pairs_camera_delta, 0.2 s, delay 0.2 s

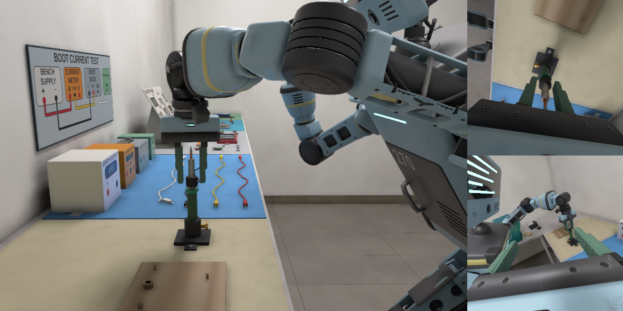R 137 -250 1089, -26 28 -93, -96 6 28, 110. L -84 42 790, 0 98 20, -99 2 -10, 32. Camera 336, 0 -98 -21

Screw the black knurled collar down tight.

R: position x=+0 y=+0 z=+0 | L: position x=+0 y=+0 z=+0 grip=-23
